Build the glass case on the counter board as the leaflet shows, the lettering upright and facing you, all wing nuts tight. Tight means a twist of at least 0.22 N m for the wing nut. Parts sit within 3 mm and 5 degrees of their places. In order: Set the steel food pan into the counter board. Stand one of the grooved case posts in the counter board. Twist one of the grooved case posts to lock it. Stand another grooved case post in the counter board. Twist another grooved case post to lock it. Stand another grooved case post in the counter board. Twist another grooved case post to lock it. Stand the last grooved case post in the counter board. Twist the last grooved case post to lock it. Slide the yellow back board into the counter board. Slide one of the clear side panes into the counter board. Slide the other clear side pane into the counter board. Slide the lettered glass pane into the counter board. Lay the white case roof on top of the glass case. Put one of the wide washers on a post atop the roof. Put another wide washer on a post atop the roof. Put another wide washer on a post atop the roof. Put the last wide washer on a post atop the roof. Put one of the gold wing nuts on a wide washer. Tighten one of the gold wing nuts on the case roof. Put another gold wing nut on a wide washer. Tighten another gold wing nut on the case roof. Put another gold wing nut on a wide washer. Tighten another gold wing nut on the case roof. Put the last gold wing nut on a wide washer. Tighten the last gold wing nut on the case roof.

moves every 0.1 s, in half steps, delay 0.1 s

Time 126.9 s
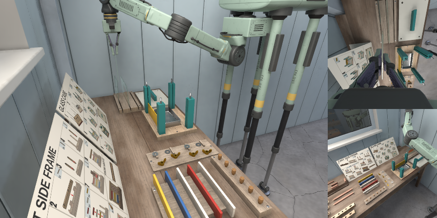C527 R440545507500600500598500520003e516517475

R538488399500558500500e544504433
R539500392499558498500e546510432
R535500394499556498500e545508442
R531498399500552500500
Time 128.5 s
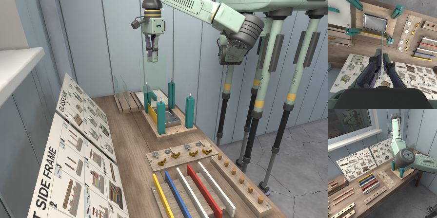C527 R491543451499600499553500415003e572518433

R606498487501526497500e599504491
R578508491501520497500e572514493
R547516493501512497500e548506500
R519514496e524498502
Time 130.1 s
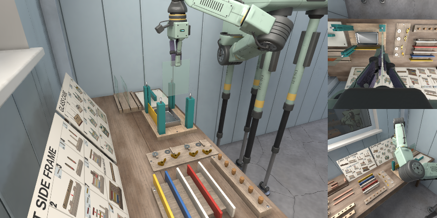C527 R514547448500600500535500406003e596520431

R500524500e507510496
R500518500e506504499
R500512500
R500508500
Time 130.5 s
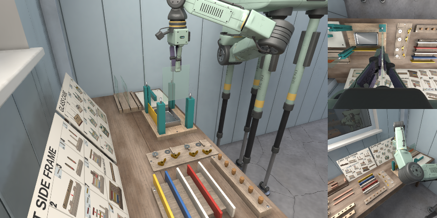C527 R514552448500600500535500406003e597522430

R500506500
R502506499
hold
hold
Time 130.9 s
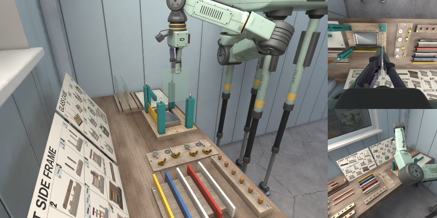C527 R514554448500600500535500406003e597523430

hold
R500516500
R500536500
R500562500e518508499
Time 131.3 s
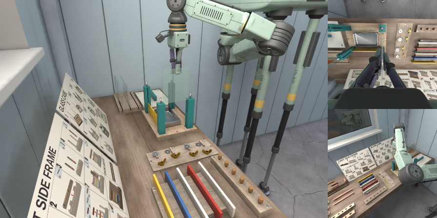C527 R515555448500600500535500406003e597524429

R500578500e524500502
R501584502e519518496
R500586500e511534491
R500586500e510540489
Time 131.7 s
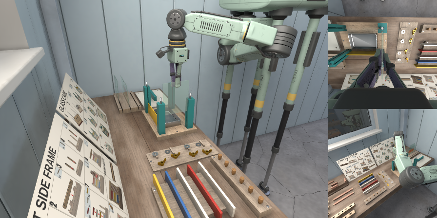C527 R515569448501600500535499406003e601527429

R502584499e508540491
R500562500e505532493
R500538500e502518496
R501520502e505510497
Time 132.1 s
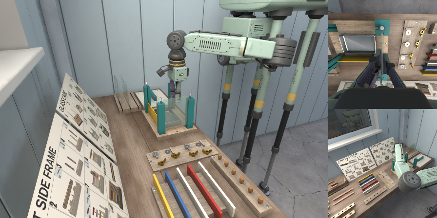C527 R515588448500600500535500406003e602535427

R500512500e503506498
Re502502499
hold
hold
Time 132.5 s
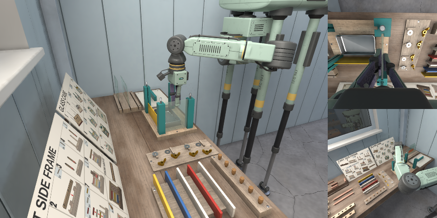C527 R515591448500600500535500406003e602536427

R500500500
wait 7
R500500500500500500516
hold
hold
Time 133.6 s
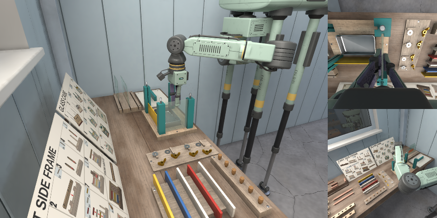C527 R515591448500600500535500406006e602536427

hold
hold
hold
hold
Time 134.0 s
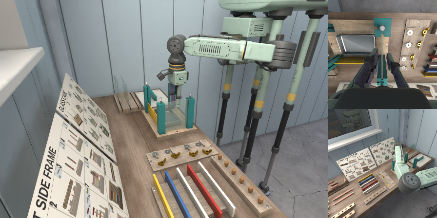C527 R515591448500600500535500406022e602536427

hold
R500480500
R497458502
R483444519500492500500
R465440539500482500500e457454506
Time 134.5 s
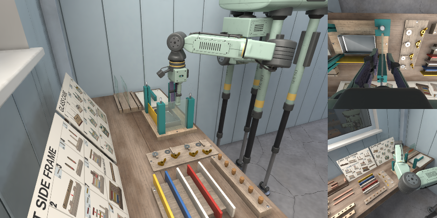C527 R514587448500600500535500406022e602535427

R445446560500472500500e432446510
R435458570500466500500e417450513
R431464577500464500500e411454517
R432468574500466500500e414456523
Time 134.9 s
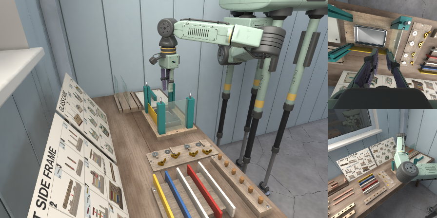C527 R506576457500600500549500413022e588525429

R434470573501468502500e413478521
R435476570501468502500e412498519
R430480578501464502500
R421482587500458500500e389502537
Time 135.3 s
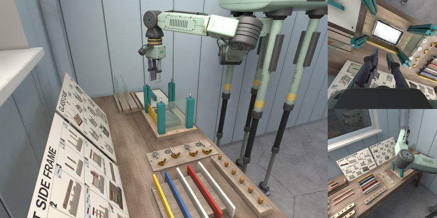C527 R490569474500600500571500429022e570519433

R421490587500460500500
R422498585501462502500
R426500580501462502500e419482559
R426500583501462502500e413500562
